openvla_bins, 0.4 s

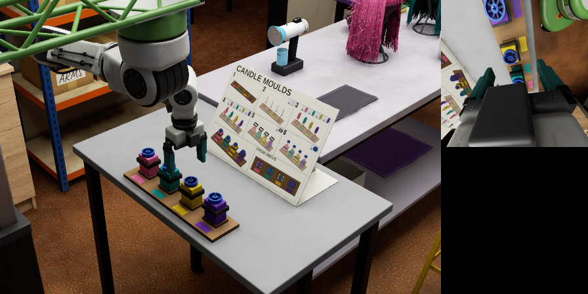R -94 45 1650, 0 84 54, -78 34 -52, 93. Base. Camera 1944, 0 -84 -54

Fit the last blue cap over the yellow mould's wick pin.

105 103 106 128 128 128 254 128 128 128
